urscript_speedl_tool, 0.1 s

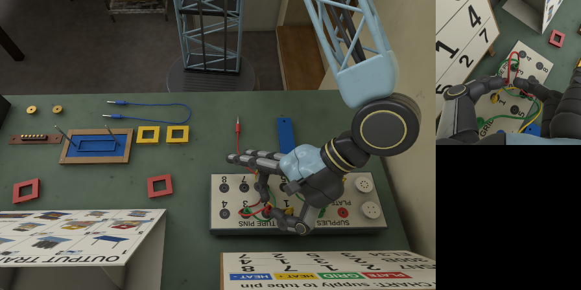R 97 564 161, -52 83 -21, -50 -10 86, 17, tips 0 -21 158, 30 125 157, 0 19 160, -30 125 157. Camera 678, -1 88 48, 100 2 0

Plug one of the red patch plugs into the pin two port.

speedl(in_tool([0.000, 0.000, 0.000, 0.00, 0.00, 0.00]), a=5)
rq_move(240)
set_thumb([0.000, 0.029, 0.000])
set_index([0.000, 0.000, 0.000])
set_middle([0.000, -0.024, 0.000])
set_ring([0.000, 0.000, 0.000])
